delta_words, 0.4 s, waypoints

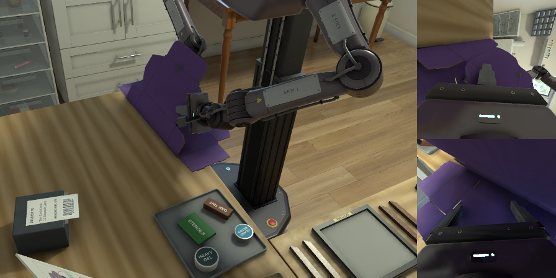R -51 805 1095, -22 62 -76, -96 0 28, 110. L -35 710 1016, -56 42 72, -12 -89 43, 0. Base. Camera 1623, 4 63 78, 100 -7 0

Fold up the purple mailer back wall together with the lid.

R right 1 down 9 away 3 tipaway 1 tipright 2 L left 20 up 12 near 8 tipnear 2 tipright 2 open 1 B500500500
